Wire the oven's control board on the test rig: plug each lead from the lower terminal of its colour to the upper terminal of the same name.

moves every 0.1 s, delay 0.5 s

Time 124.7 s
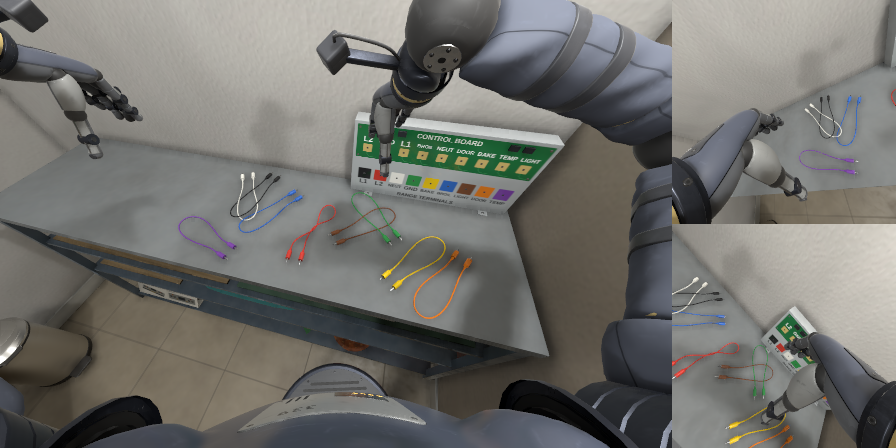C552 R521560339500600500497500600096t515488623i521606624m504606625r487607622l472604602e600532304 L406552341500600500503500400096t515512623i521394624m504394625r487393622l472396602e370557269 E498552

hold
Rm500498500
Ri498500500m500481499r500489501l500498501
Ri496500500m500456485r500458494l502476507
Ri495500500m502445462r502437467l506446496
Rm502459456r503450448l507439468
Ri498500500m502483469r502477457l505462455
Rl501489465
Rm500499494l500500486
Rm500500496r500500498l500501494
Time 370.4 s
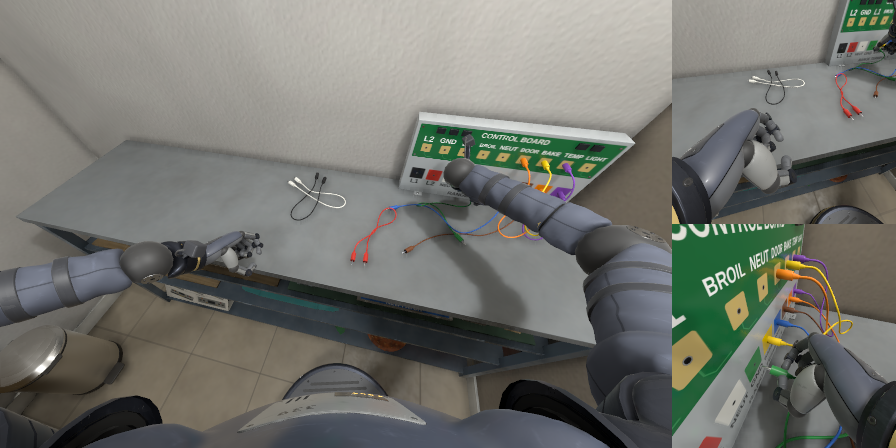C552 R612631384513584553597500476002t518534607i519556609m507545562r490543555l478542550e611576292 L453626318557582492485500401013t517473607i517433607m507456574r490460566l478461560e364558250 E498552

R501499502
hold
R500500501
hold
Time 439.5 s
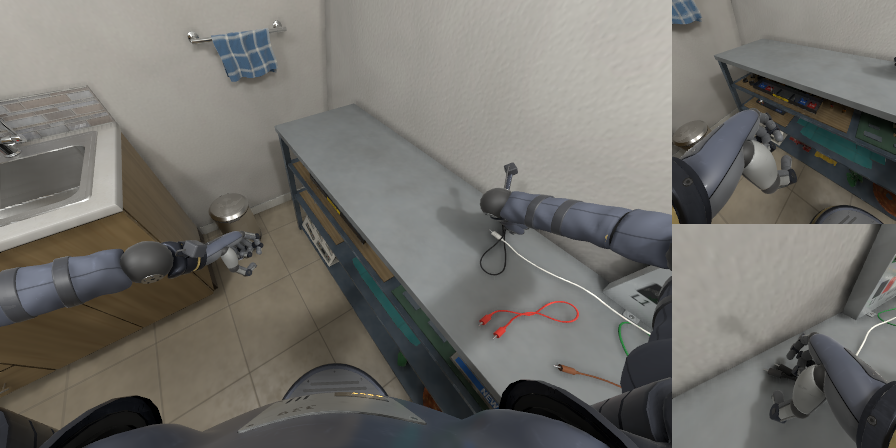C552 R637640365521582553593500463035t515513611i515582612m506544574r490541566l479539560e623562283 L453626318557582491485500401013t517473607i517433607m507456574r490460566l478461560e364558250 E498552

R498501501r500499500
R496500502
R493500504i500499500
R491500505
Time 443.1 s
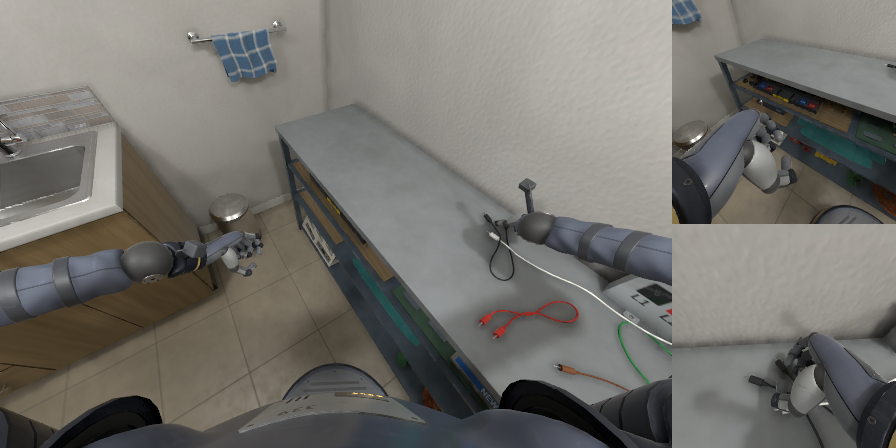C552 R634637358490582556599500516013t517527607i517566608m506544574r490541566l479539560e635557261 L453626318557582492485500401013t517473607i517433607m507456574r490460566l478461560e364558250 E498552

R499511507
R500509504
R500505502
hold
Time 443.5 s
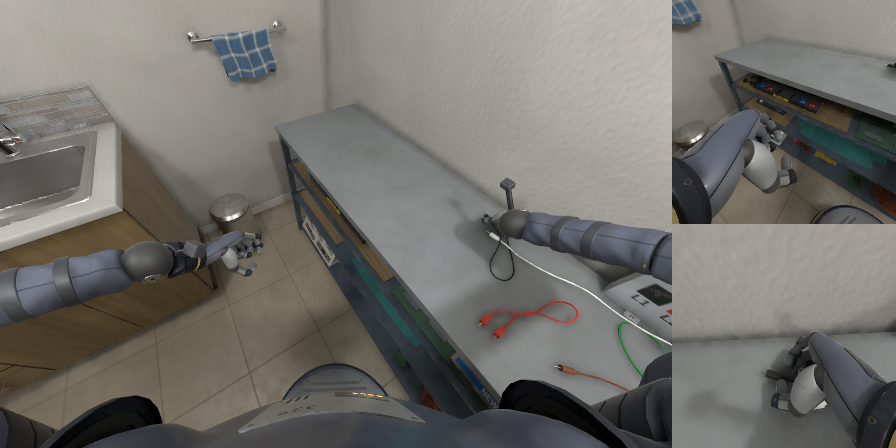C552 R630644366492582557599500515013t517527607i517567608m506544574r490541566l479539560e631560271 L453626318557582491485500401013t517473607i517433607m507456574r490460566l478461560e364558250 E498552

R500500500
Rt500504500i500496500
Rt500505500i500495500
Ri500495500
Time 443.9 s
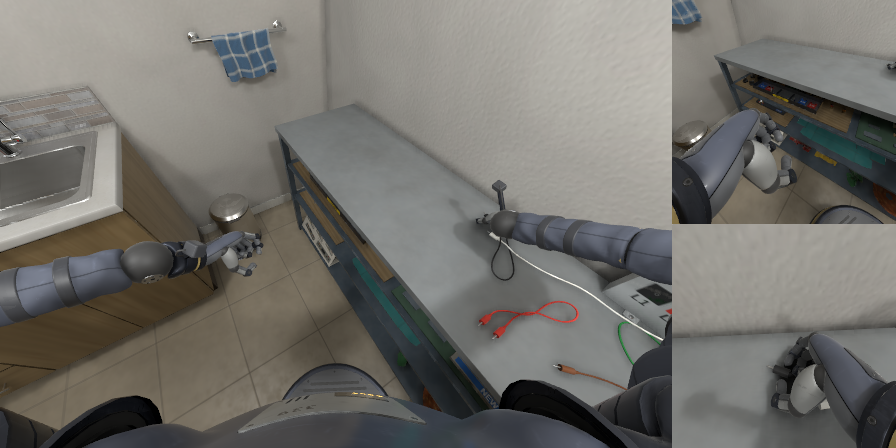C552 R630648369492582557599500515013t517527607i517567608m506544574r490541566l479539560e628563276 L452626318557582492485500401013t517473607i517433607m507456574r490460566l478461560e364558250 E498552

Ri501495500
Ri501495500
Rt501502500i501495500
Rt500503500i500495500
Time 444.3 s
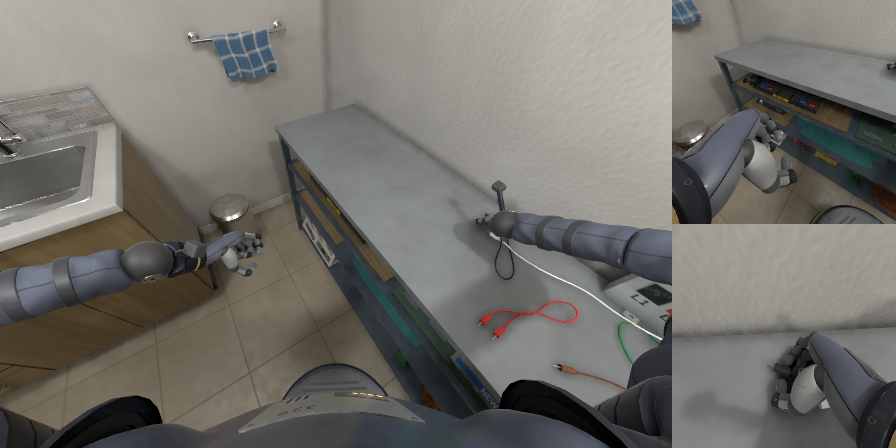C552 R630649369492582557599500515010t517529607i517565608m506544574r490541566l479539560e627564277 L453626318557582492485500401013t517473607i517433607m507456574r490460566l478461560e364558250 E498552

Rt500500499i500499499
Rt500503498i500495498m500500499r500500499l500500499
Rt501507497i502492496m500500497r500500497l500500497
Rt501509496i502491495l501500497
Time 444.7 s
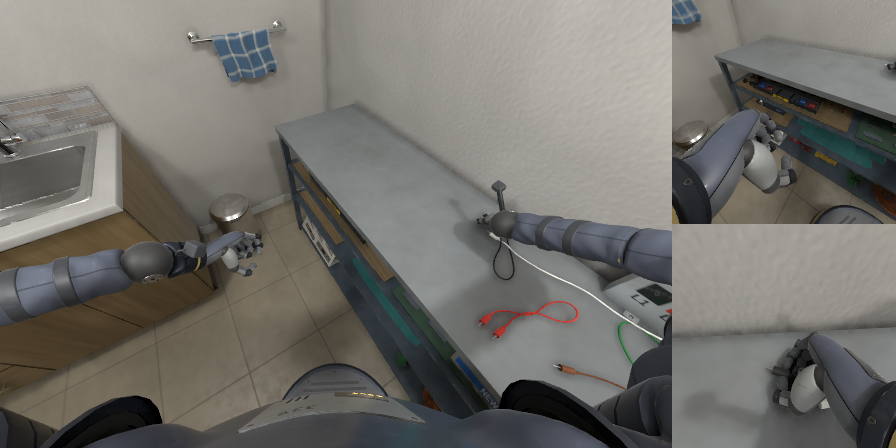C552 R630649369492582557599499515004t517532607i518560608m506544574r490541566l479539560e627564277 L453626318557582492485500401013t517473607i517433607m507456574r490460566l478461560e364558250 E498552

Rm500500497r500500497
Rm500500497r500500497l501501498
Rm500500497l500500498
Rt501506497i501494497m500500497r500500497l500500498
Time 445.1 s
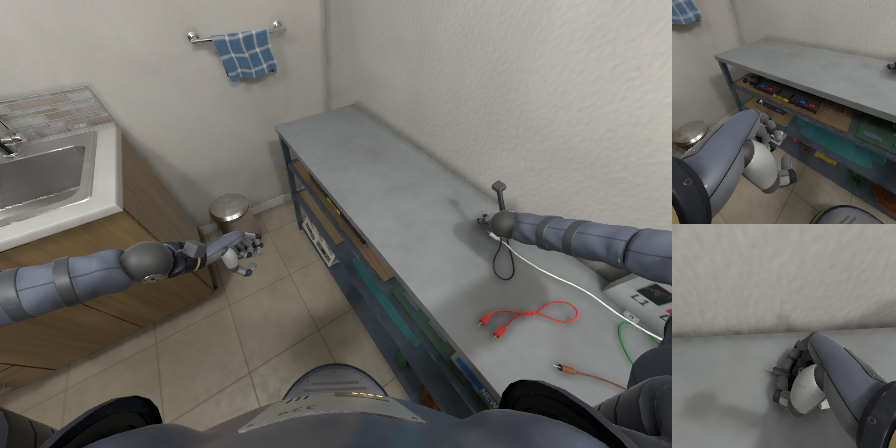C552 R630649369492582557599500515002t517533606i518557608m506544573r490541566l479539559e627564277 L453626318557582492485500401013t517473607i517433607m507456574r490460566l478461560e364558250 E498552

Rm500500497r500500497l500500498
R500498500t501510495i501490494m500500497l500501498
R500496500t501515492i502485491m500501498r499501498
R500492500m500501498l500501498
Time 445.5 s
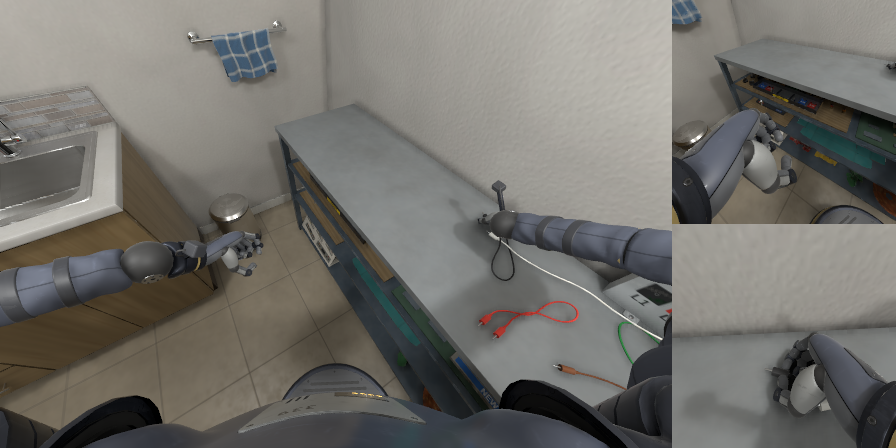C552 R630649369492582557599500515002t517534606i519557608m506544569r490541562l479540556e627564277 L453626318557582492485500401013t517473607i517433607m507456574r490460566l478461560e364558250 E498552

R500489500i503485491m500501498r500501498
R500485500t502515492r500501498
R500484500l500501499
R500485500
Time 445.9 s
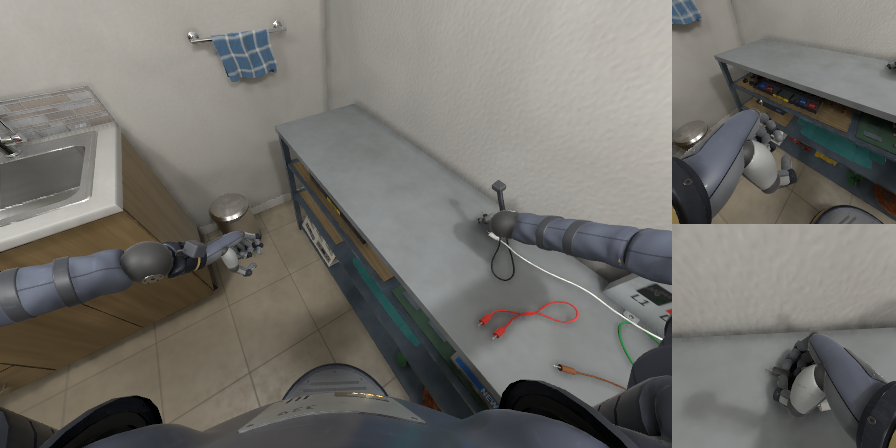C552 R630648369492582557599499515001t518534606i518557608m506544565r490541559l479540553e627563276 L453626318557582492485500401013t517473607i517433607m507456574r490460566l478461560e364558250 E498552

R500488500
R500492500
hold
R500499500
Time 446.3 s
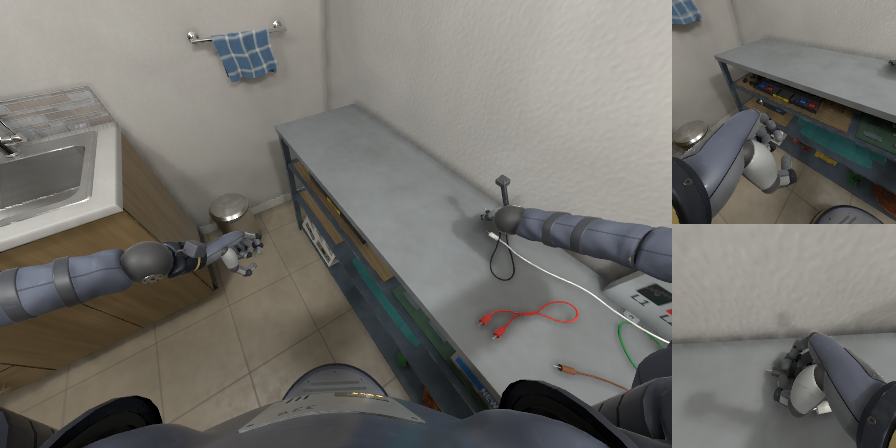C552 R630644369492582557599499515002t517534607i519557609m506545563r490542557l478541552e629562275 L453626318557582491485500401013t517473607i517433607m507456574r490460566l478461560e364558250 E498552

hold
hold
R497494499
R493488498500499500500e502492498
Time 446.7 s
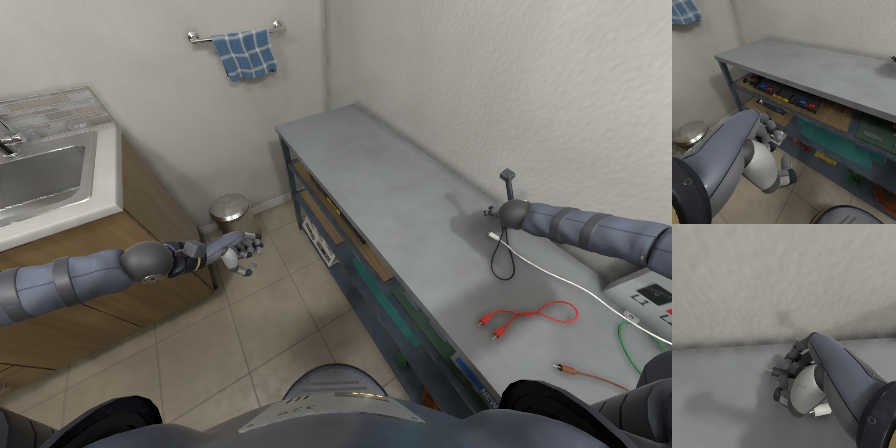C552 R630639369492582557599500515002t517534607i519557609m506545563r490542556l478542551e630560273 L453626318557582492485500401013t517473607i517433607m507456574r490460566l478461560e364558250 E498552

R485485496501495500500
R476486494500491500500
R468490492500487500500
R463493492500484500500
R461497491500483500500
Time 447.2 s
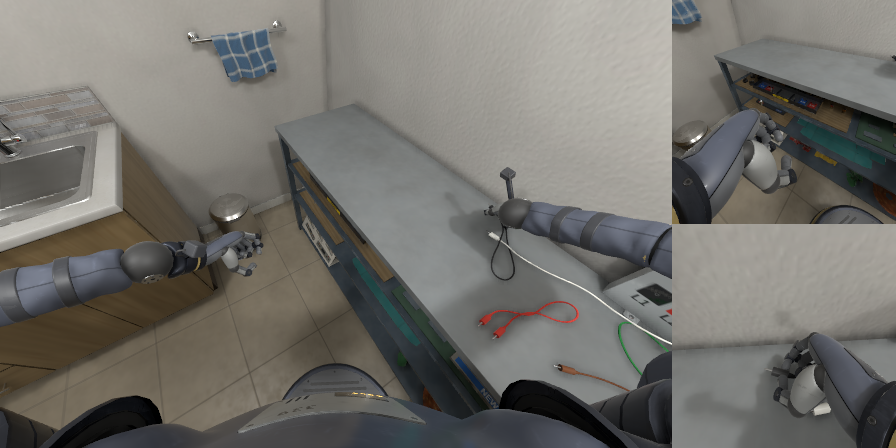C552 R629637369492582557599500515002t517534607i519557609m506545563r490542556l478542551e630560272 L453626318557582491485500401013t517473607i517433607m507456574r490460566l478461560e364558250 E498552

R460500491500483501500
R460504491500483501500e500499500
R460506491500483500500
R460508491500483500500
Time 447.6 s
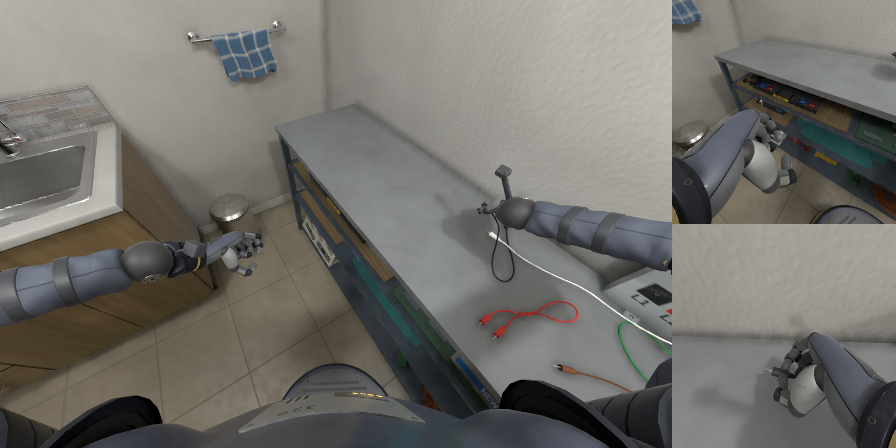C552 R619632367485582556596499527002t517534607i519557609m506545563r490542556l478542551e632557269 L453626318557582491485500401013t517473607i517433607m507456574r490460566l478461560e364558250 E498552

R461511491500483500500
R463514492500483500500
R465518492500484500500
R471521494500488500500e493509512
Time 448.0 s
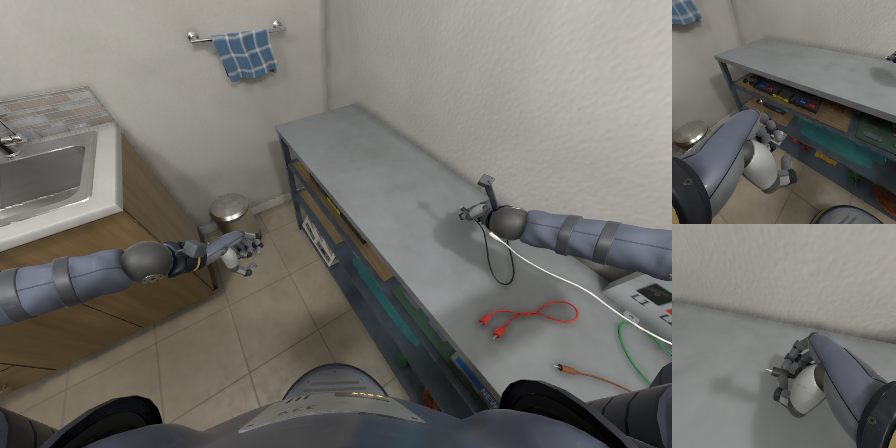C552 R600633363470582549585500553002t517534607i519557609m506545563r490542556l478542551e633557267 L453626318557582492485500401013t517473607i517433607m507456574r490460566l478461560e364558250 E498552

R479522496500492501500e492509513
R488520497
R495515498
R499508499
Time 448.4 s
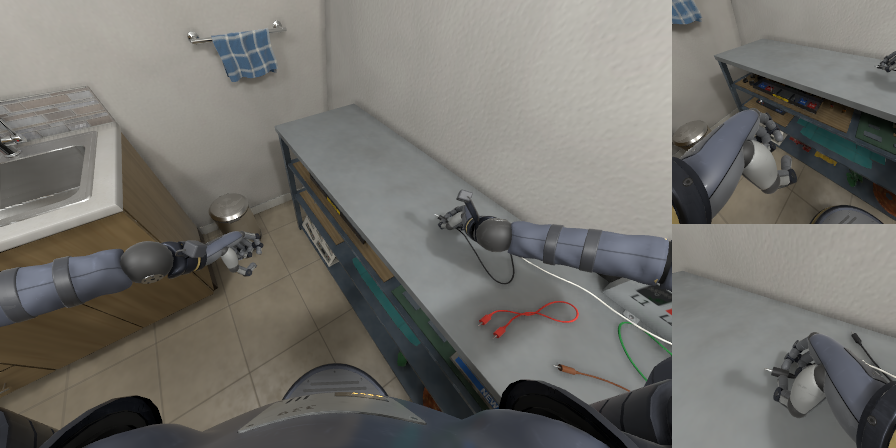C552 R583638359459582540569499572002t517534607i519557609m506545563r490542556l478542551e632559269 L453626318557582492485500401013t517473607i517433607m507456574r490460566l478461560e364558250 E498552

hold
hold
hold
hold
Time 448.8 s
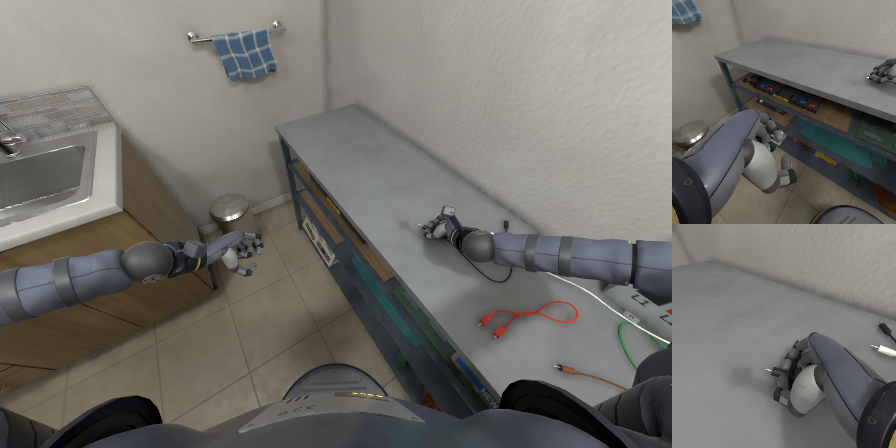C552 R574647357455582536562500579002t517534607i519557609m506545563r490542556l478542551e629563274 L453626318557582491485500401013t517473607i517433607m507456574r490460566l478461560e364558250 E498552

hold
R501499500
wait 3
Rt500508496i501492495
Rt500501500i500499500
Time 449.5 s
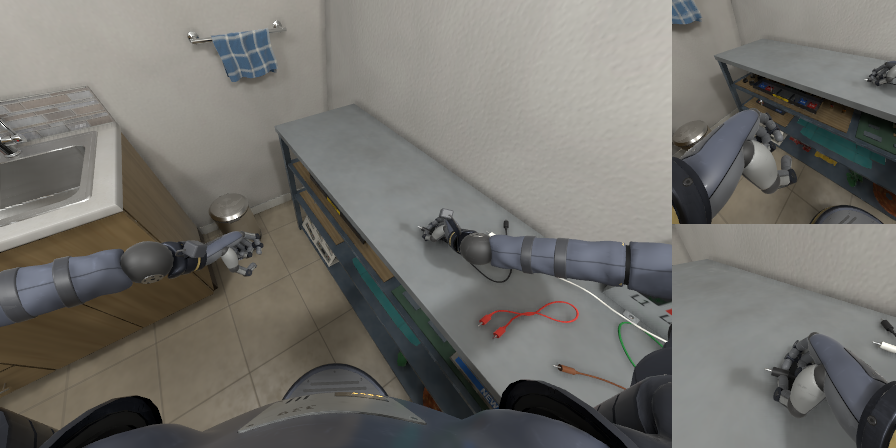C552 R574648357455582536562500579002t517534607i519557609m506545563r490542556l478542551e628564275 L453626318557582492485500401013t517473607i517433607m507456574r490460566l478461560e364558250 E498552

Rt500498500i500501500
Rt500497500i500503500
Rt500496500i500504499
Rt500493500i499510499m500499503r500499502l500499501
Rt500496499i499508499m500499506r500497503l500500503
Rm500500506r500499506l500499503
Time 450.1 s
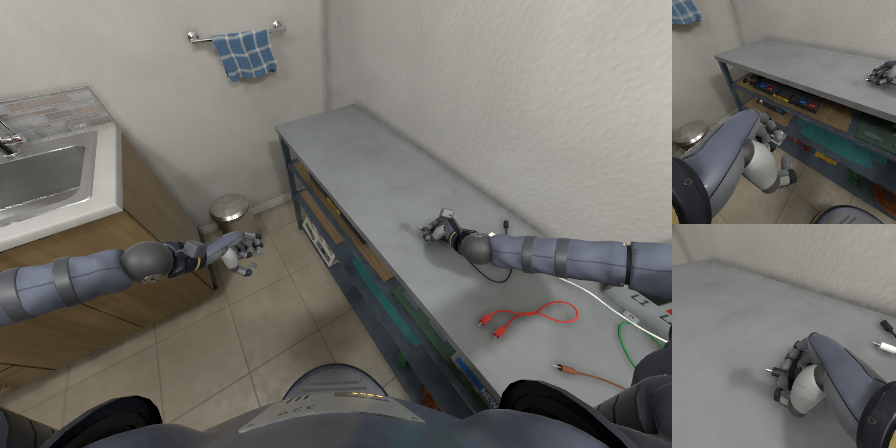C552 R575648357455582536562500579002t517534607i519557609m506545563r490542556l478542551e628564274 L453626318557582492485500401013t517473607i517433607m507456574r490460566l478461560e364558250 E498552

Rm500500506l501498506
Rm500500505r500499503
R501496500r500500502l500500503
R503489498m500500502r500500502l500500502
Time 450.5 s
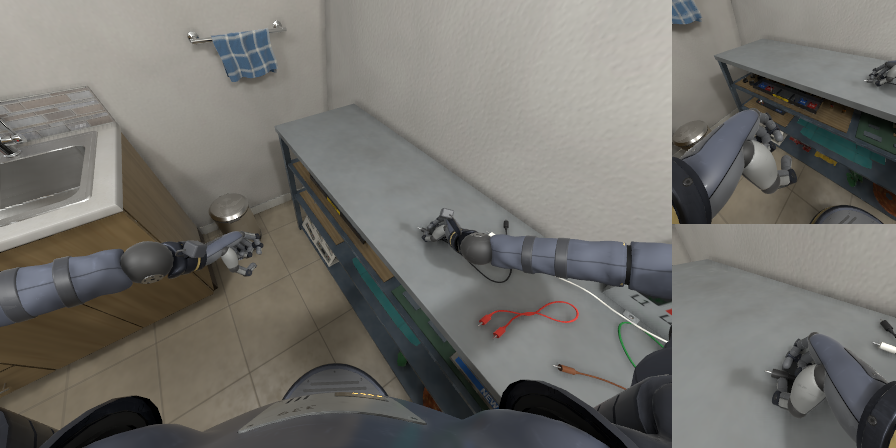C552 R575648357455582536562500579010t517528607i519562608m506545564r490542556l478542551e629564274 L453626318557582492485500401013t517473607i517433607m507456574r490460566l478461560e364558250 E498552

R506484495r500501503
R511482491r500500502
R514483489m500500501r500500502
R515485488
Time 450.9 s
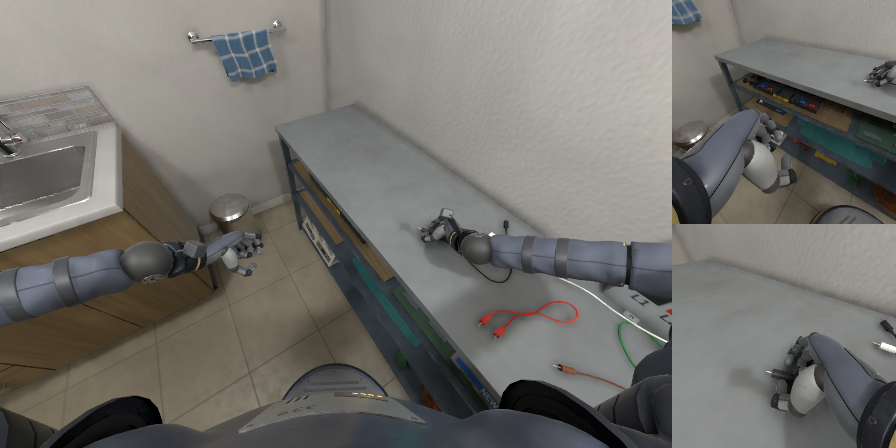C552 R575648357455582536562500579014t517527606i518567608m506544572r490540562l479539557e628564274 L453626318557582492485500401013t517473607i517433607m507456574r490460566l478461560e364558250 E498552

R513489490
R510492492
R507495494
hold
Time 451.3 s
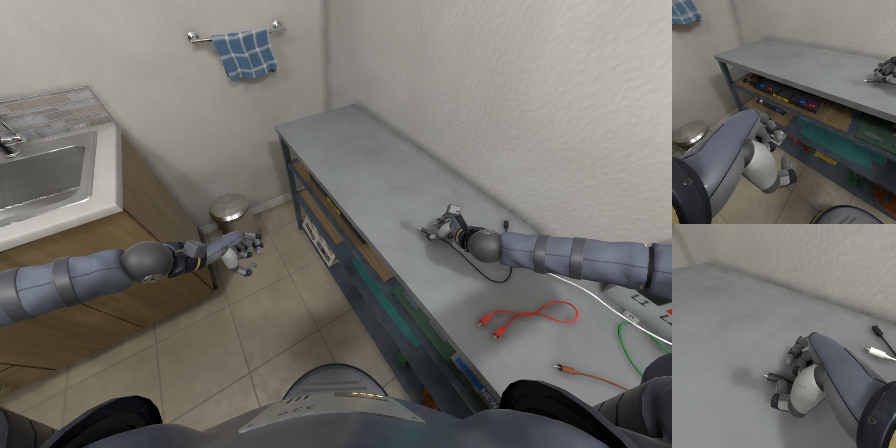C552 R577642355455582536562500579014t517527606i518567608m506544574r490540565l478539559e631561270 L453626318557582491485500401013t517473607i517433607m507456574r490460566l478461560e364558250 E498552

hold
hold
hold
hold
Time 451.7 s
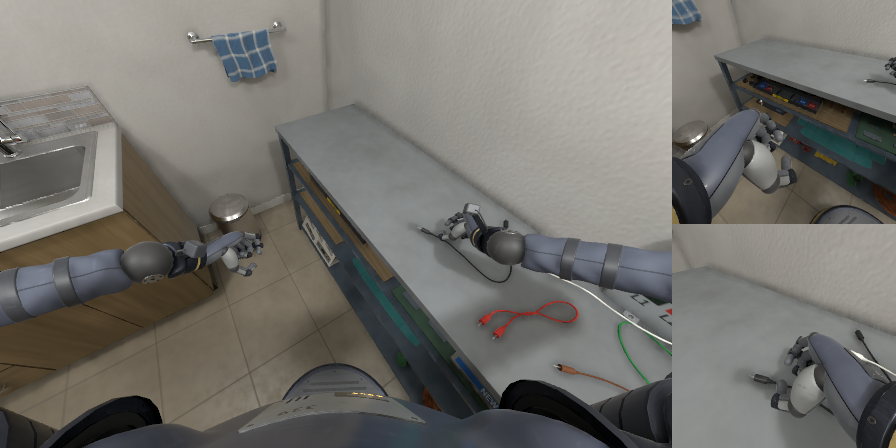C552 R583637350455582536562500579014t517527606i518567608m506544574r490540566l478539559e635558262 L453626318557582492485500401013t517473607i517433607m507456574r490460566l478461560e364558250 E498552

R510494498
R521489495
R533487491
R542489489500501500500
R549491489500506500500
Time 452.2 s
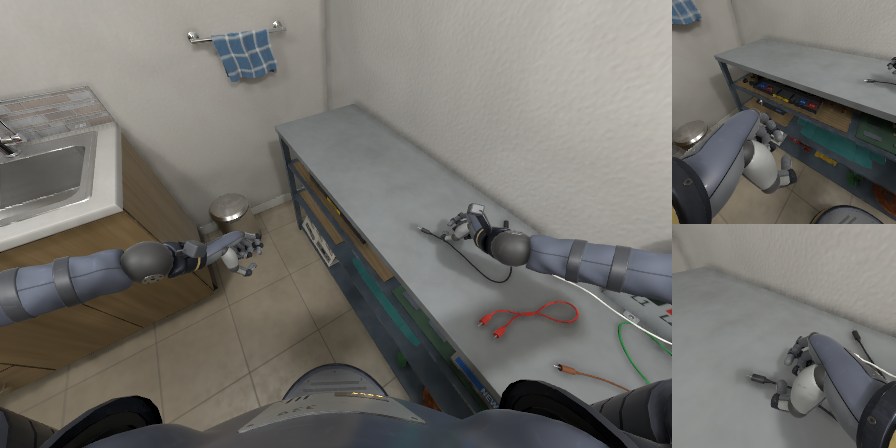C552 R583636350455582536562500579014t517527606i518567608m506544574r490540566l478539559e635557260 L453626318557582492485500401013t517473607i517433607m507456574r490460566l478461560e364558250 E498552

R551493488500511500500
R551496489499515500500
R551498490500517500500
R548503493500517499500
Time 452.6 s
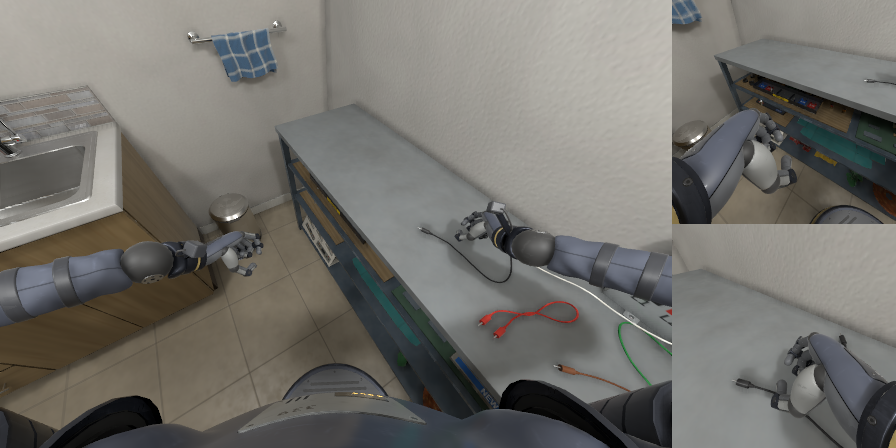C552 R594632347455582536562500578014t517527606i518567608m506544574r490540566l478539559e638555253 L453626318557582491485500401013t517473607i517433607m507456574r490460566l478461560e364558250 E498552

R545507496500517499500
R534511501500514500500
R522515505500511500500
R510515507500506500500
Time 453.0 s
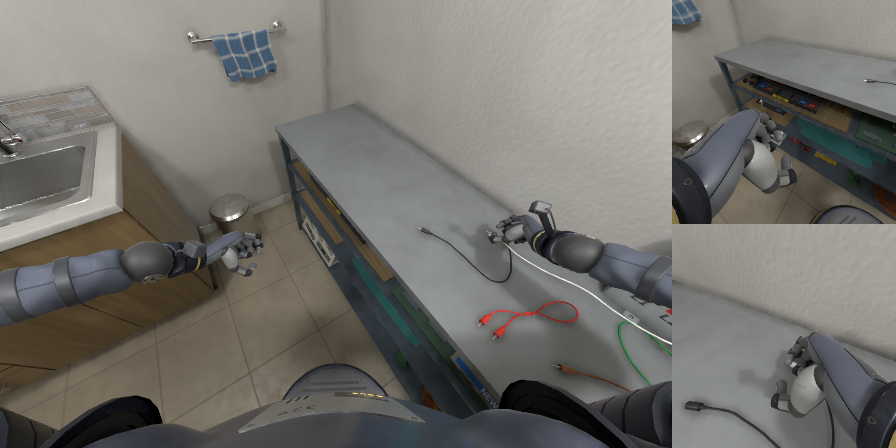C552 R616629343462582543575500567014t517527606i518567608m506544574r490540566l478539559e639553240 L453626318557582492485500401013t517473607i517433607m507456574r490460566l478461560e364558250 E498552

R502512507
R499506504
R499502501
hold
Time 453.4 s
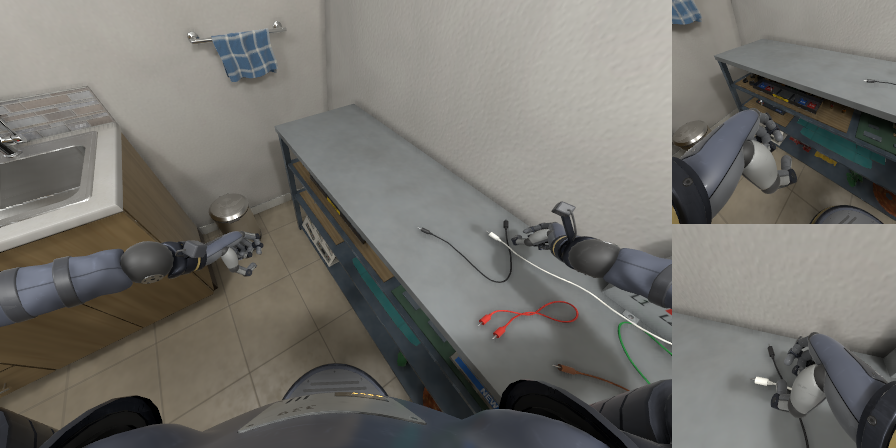C552 R633633342472582550587500548014t517527606i518567608m506544574r490540566l478539559e639552238 L452626318557582492485500401013t517473607i517433607m507456574r490460566l478461560e364558250 E498552

hold
hold
R494507504499495500500
R487513507499489500500
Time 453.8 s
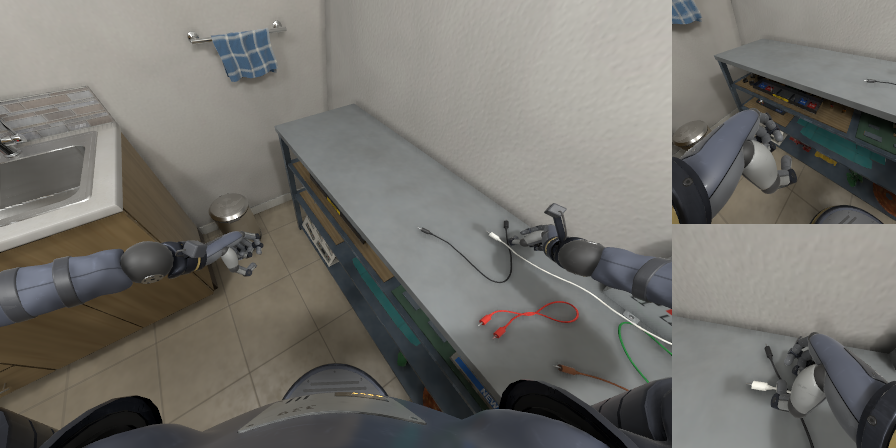C552 R635637344474582551589500545014t517527606i518567608m506544574r490540566l478539559e639554243 L453626318557582491485500401013t517473607i517433607m507456574r490460566l478461560e364558250 E498552

R485516510500489500500
R486516511500492500500
R489515511500496500500
R493513509
R496511506
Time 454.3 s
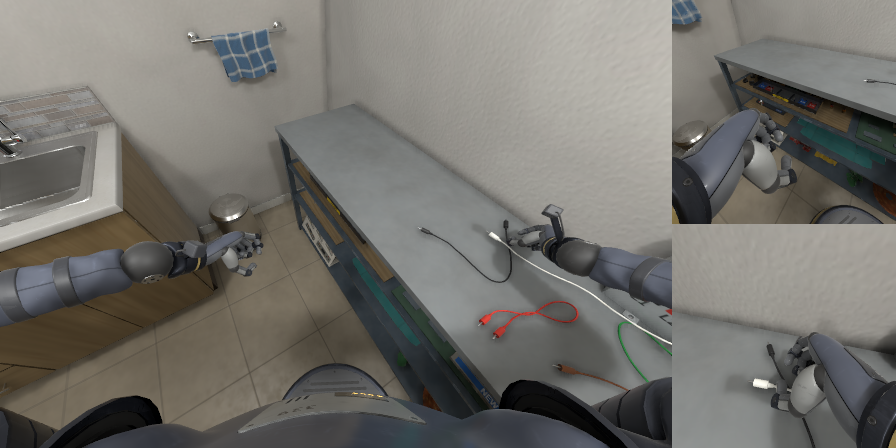C552 R633639345472582549587500550014t517527606i518567608m506544574r490540566l478539559e639554244 L453626318557582492485500401013t517473607i517433607m507456574r490460566l478461560e364558250 E498552

R497508503
R499505501
hold
hold
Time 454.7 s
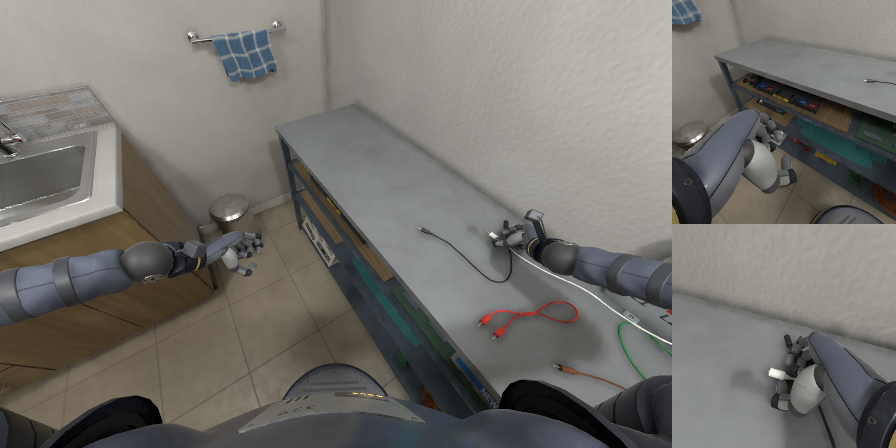C552 R628646349467582546581500558014t517527606i518567608m506544574r490540566l478539559e638557251 L453626318557582492485500401013t517473607i517433607m507456574r490460566l478461560e364558250 E498552

hold
Rm499499502
Rt500504501i500496500
Ri500495500m500500502
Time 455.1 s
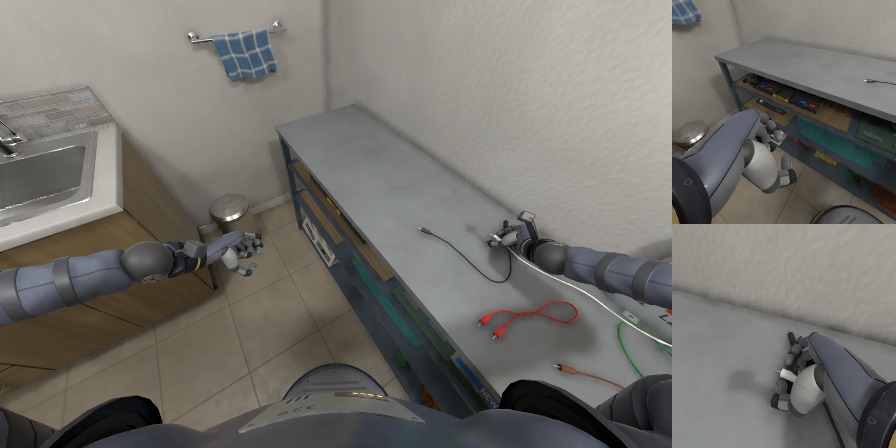C552 R627648351467582547581500558014t517527606i518567608m506544573r490540566l478539559e637558255 L453626318557582492485500401013t517473607i517433607m507456574r490460566l478461560e364558250 E498552

Rt500504500i500495500
Ri500495500
Rt500502500i500495500
Ri501495500
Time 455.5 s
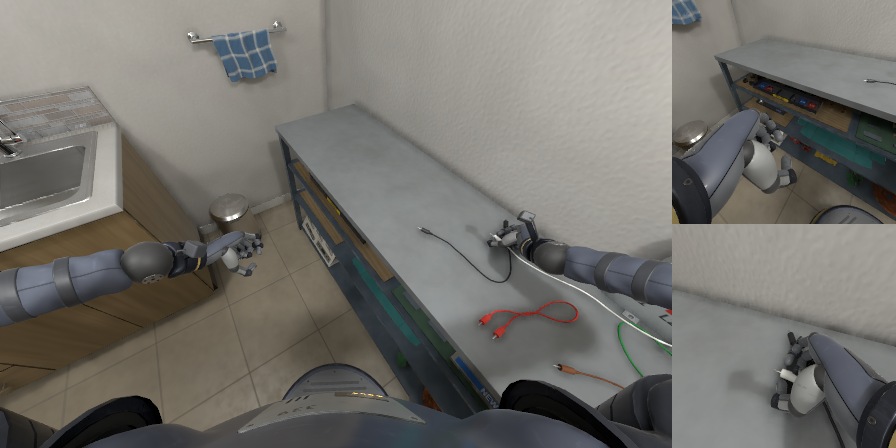C552 R627648351467582546581500558014t517527606i518567608m506544573r490540566l478539559e637558255 L453626318557582492485500401013t517473607i517433607m507456574r490460566l478461560e364558250 E498552

Rt501503500i501495500
Rt500503500i500499500
Rt500500499i500499499
Rt500503498i500496498m500500501r500500499
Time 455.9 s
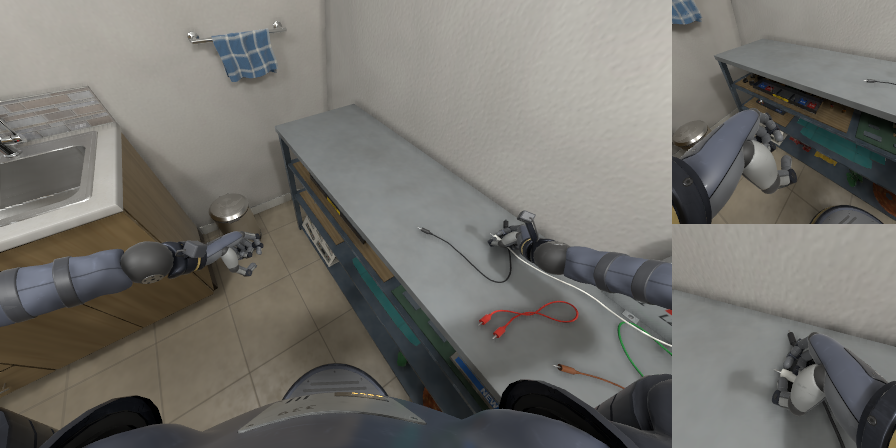C552 R627648351467582546581500558006t517531606i518561608m506544572r490540566l478539559e637558255 L453626318557582492485500401013t517473607i517433607m507456574r490460566l478461560e364558250 E498552

Rt501506497i501493496m500500498r500500497l501500498
Rt501508497i502491496m500500497
R499502499m500500497r500500497l501500497
Rt501508496m500500497r500500497
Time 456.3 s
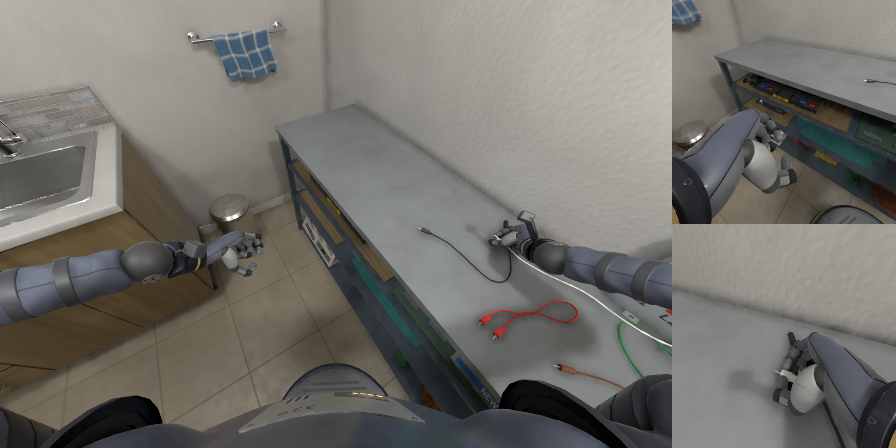C552 R627648351467582546581500558002t517533607i518558609m506544573r490540566l478539559e637558255 L453626318557582492485500401013t517473607i517433607m507456574r490460566l478461560e364558250 E498552

Rm500500497r500500497l500500498
Ri501491495m500500497r500500497l500500498
hold
Rt501511494i502488493m500500497r500501497l500501498
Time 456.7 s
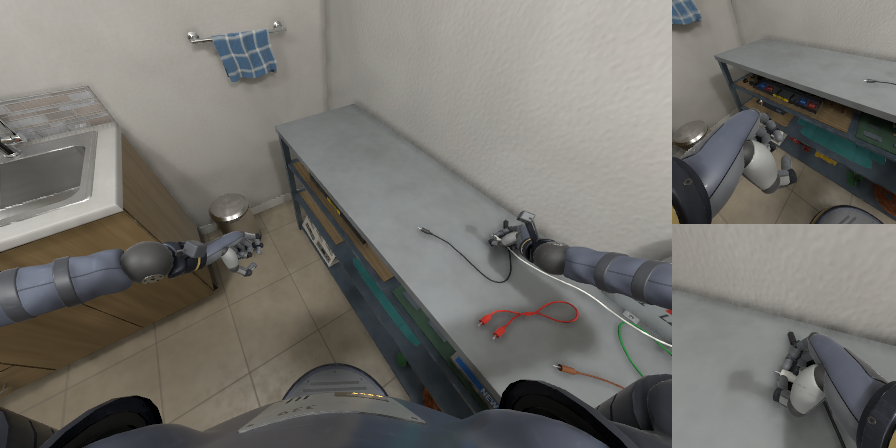C552 R627649351467582546581500558002t518533606i519557608m507544570r490540564l479539557e637558255 L453626318557582492485500401013t517473607i517433607m507456574r490460566l478461560e364558250 E498552

R499499499t502520488i504480486m500501498r500501498
R500497499t504529479i505473477
R501493499t503526483i502476481m500501499r500501498l500501498
R502489497t504522486i504478484m500501497r500501497
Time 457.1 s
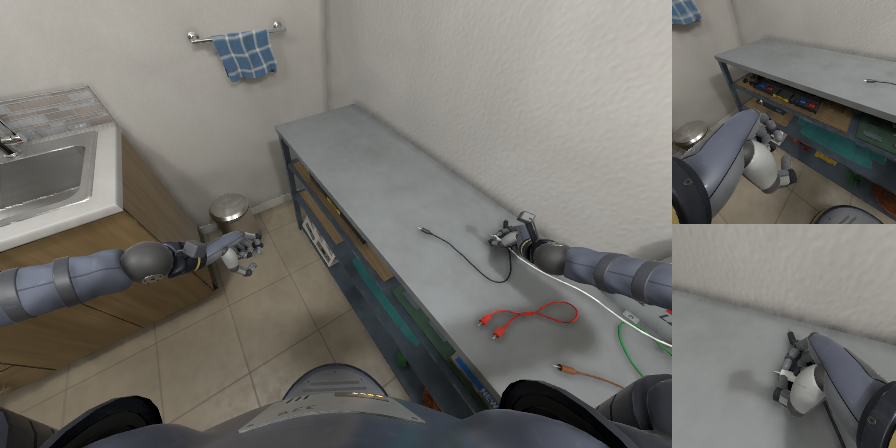C552 R627649351467582547582500558002t518534606i519557608m507544566r490540560l479540555e637559255 L453626318557582492485500401013t517473607i517433607m507456574r490460566l478461560e364558250 E498552

R505485493t503517489i504482487l500501498
R508483490t502514491i503484489r499501498
R508484490r499502499
R507487491
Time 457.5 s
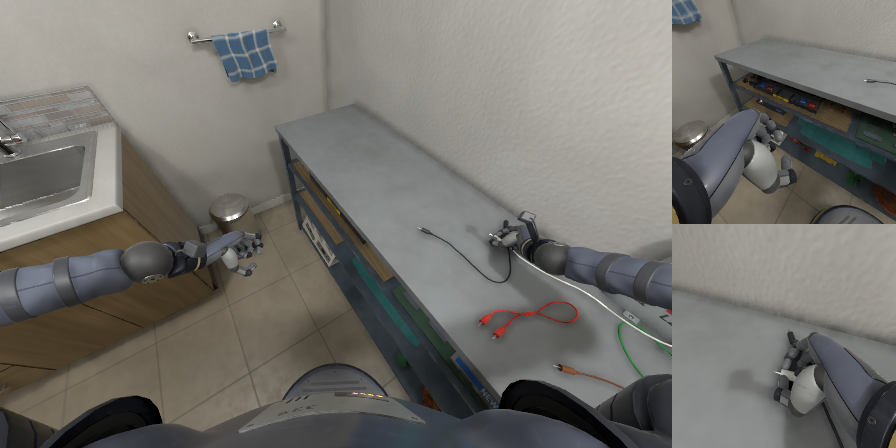C552 R627648350467582546581500558002t517534606i520557609m507545564r490541558l479541553e637558254 L453626318557582492485500401013t517473607i517433607m507456574r490460566l478461560e364558250 E498552

R505493495
R502497498t502515492m500500501
hold
hold
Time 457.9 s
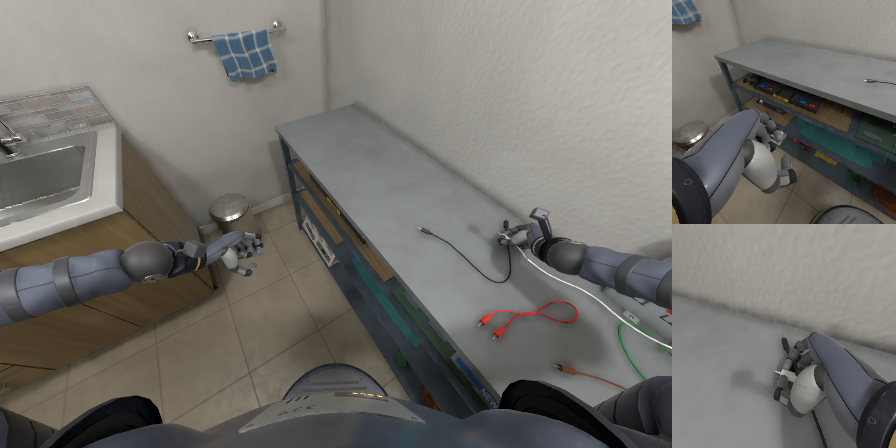C552 R629642347467582546581500558002t517534607i518557609m507546561r490542555l478542551e638556249 L453626318557582492485500401013t517473607i517433607m507456574r490460566l478461560e364558250 E498552

hold
hold
hold
hold
hold
